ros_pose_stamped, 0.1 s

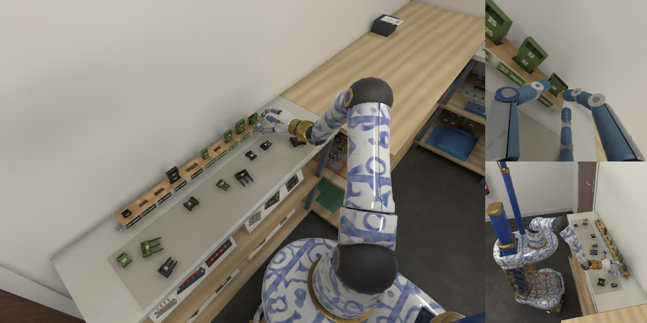R 612 -359 87, 97 -4 -26, 5 -94 32, 35, tips 0 -37 146, 2 1 143, -32 19 148. Base. Camera 101 283 793, 45 -45 -77, -73 -69 -2
pose: {position: {x: 0.6124, y: -0.3590, z: 0.0875}, orientation: {x: 0.784, y: 0.120, z: 0.598, w: 0.115}}
gripper: {position: 0.0350}
thumb: {thumb_x: 0.0000, thumb_y: -0.0367, thumb_z: 0.1461}
index: {index_x: 0.0021, index_y: 0.0011, index_z: 0.1428}
middle: {middle_x: -0.0323, middle_y: 0.0191, middle_z: 0.1476}
base: {forward: 0.0000, left: 0.0000, turn_left: 0.000}

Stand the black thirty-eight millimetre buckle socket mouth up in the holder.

pose: {position: {x: 0.5859, y: -0.3698, z: 0.0865}, orientation: {x: 0.812, y: 0.025, z: 0.584, w: 0.011}}
gripper: {position: 0.0373}
thumb: {thumb_x: 0.0000, thumb_y: -0.0382, thumb_z: 0.1469}
index: {index_x: 0.0019, index_y: 0.0019, index_z: 0.1433}
middle: {middle_x: -0.0343, middle_y: 0.0202, middle_z: 0.1466}
base: {forward: 0.0001, left: 0.0000, turn_left: 0.000}
